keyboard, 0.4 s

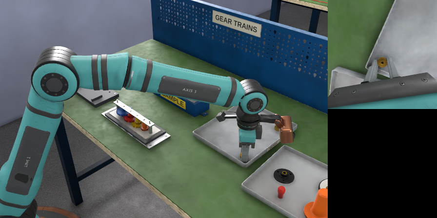R 228 814 913, 0 100 0, 16 0 99, 27. Camera 834, -3 56 83, 100 5 0

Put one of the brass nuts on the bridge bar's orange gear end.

> a6 r43 w3 q3 l1 x27
